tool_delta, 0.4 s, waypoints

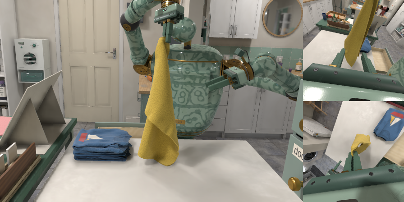R 59 36 995, -5 93 -35, -67 23 70, 3. L 226 196 956, -91 41 0, 0 -1 100, 50. Base. Camera 1346, 1 26 96, 100 -3 0

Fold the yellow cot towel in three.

R497502499502499522497 L500500500 B500500500
